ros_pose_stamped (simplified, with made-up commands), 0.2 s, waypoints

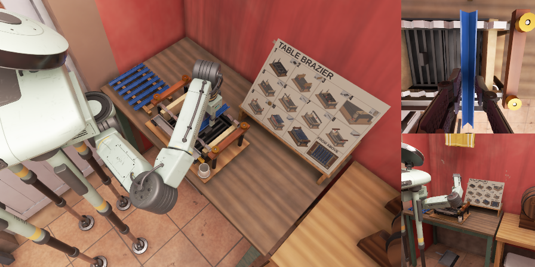R 578 -113 195, 7 2 -100, 27 -96 -1, 21. Base. Camera 281 -621 1022, 25 48 -84, 89 -46 0
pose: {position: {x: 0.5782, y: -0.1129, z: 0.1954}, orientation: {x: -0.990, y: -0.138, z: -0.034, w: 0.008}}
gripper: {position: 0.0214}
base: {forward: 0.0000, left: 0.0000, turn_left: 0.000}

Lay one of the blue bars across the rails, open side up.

pose: {position: {x: 0.5889, y: -0.1444, z: 0.1833}, orientation: {x: -0.990, y: -0.138, z: -0.038, w: 0.005}}
gripper: {position: 0.0157}
base: {forward: 0.0000, left: -0.0001, turn_left: 0.000}
